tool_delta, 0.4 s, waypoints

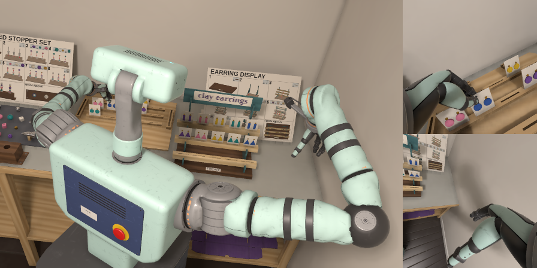R 367 666 732, -23 96 -13, 83 26 50, 81, tips 13 -10 103, 18 89 104, 3 90 105. L -303 1018 1362, 43 90 8, -1 10 -100, 0, tips 13 -34 104, 18 -44 106, 3 -44 105. Base. Camera 1089, 7 65 76, 99 -11 0

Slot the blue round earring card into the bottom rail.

R500500500 L513497471t501489496i499509497m500503498 B500500500
